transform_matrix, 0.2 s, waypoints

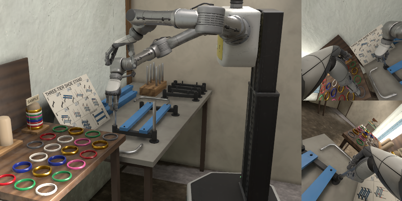R 664 137 159, 2 0 -100, 17 98 0, 7, tips 16 37 134, 26 58 135, 6 61 134, -11 47 60. L 595 322 434, 7 -2 -100, -97 25 -7, 104, tips 9 10 133, 25 -112 135, 6 -113 135, -11 -113 131. Base. Camera 355 2009 809, 6 -95 -31, -100 -7 0
right matrix: -0.985 0.173 0.019 0.664 0.173 0.985 -0.002 0.137 -0.019 0.001 -1.000 0.159; gripper: 0.007; thumb: 0.016 0.037 0.134; index: 0.026 0.058 0.135; middle: 0.006 0.061 0.134; ring: -0.011 0.047 0.060
left matrix: -0.248 -0.966 0.066 0.595 -0.969 0.248 -0.019 0.322 0.002 -0.069 -0.998 0.434; gripper: 0.104; thumb: 0.009 0.010 0.133; index: 0.025 -0.112 0.135; middle: 0.006 -0.113 0.135; ring: -0.011 -0.113 0.131
base: 0.000 0.000 0.000

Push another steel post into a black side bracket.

right matrix: -0.985 0.174 0.019 0.663 0.174 0.985 -0.003 0.136 -0.019 0.001 -1.000 0.155; gripper: 0.000; thumb: 0.012 0.047 0.131; index: 0.025 0.056 0.134; middle: 0.006 0.053 0.130
left matrix: -0.248 -0.966 0.066 0.595 -0.969 0.248 -0.018 0.322 0.001 -0.068 -0.998 0.434
